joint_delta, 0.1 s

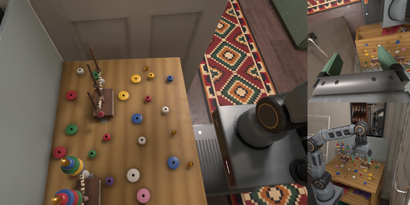R joints 80 -7 83 0 103 -80, 116 -314 450, 0 0 -100, 0 100 0, 94. Torso joints 429. Base. Camera 501 189 716, -9 -43 -90, -99 9 6

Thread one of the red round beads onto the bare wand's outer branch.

R506499500501500494500 B523500501
